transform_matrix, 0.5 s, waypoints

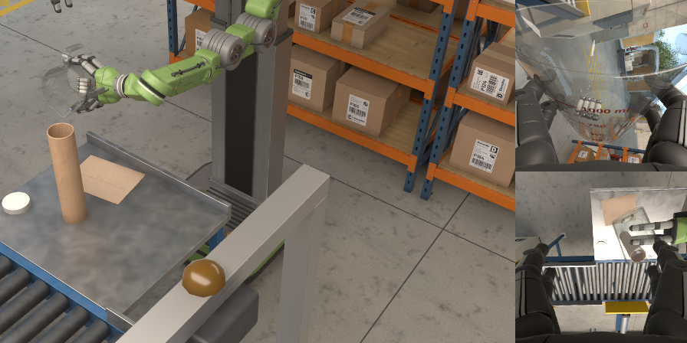R 643 -119 570, 0 0 -100, 0 100 0, 126, tips 18 -74 147, 18 74 147, -18 74 147, -18 -74 147. L 665 -12 365, 13 -95 -27, -21 -29 93, 110, tips 18 61 147, 18 -65 147, -18 -59 147, -18 59 147. Camera 1715 1256 1427, -64 -42 -65, -57 82 4
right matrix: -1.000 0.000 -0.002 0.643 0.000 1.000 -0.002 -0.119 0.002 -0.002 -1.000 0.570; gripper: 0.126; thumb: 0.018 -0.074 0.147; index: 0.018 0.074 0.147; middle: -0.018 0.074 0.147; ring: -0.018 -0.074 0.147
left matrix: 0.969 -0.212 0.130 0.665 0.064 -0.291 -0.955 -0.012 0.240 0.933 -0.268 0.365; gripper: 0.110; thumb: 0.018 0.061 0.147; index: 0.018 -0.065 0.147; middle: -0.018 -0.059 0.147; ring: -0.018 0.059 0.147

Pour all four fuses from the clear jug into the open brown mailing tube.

right matrix: -1.000 0.000 -0.002 0.643 0.000 1.000 -0.001 -0.119 0.002 -0.001 -1.000 0.570
left matrix: 0.997 0.024 0.074 0.684 0.077 -0.180 -0.981 -0.004 -0.010 0.983 -0.182 0.372; gripper: 0.095; thumb: 0.018 0.040 0.149; index: 0.018 -0.029 0.148; middle: -0.018 -0.023 0.146; ring: -0.018 0.024 0.147
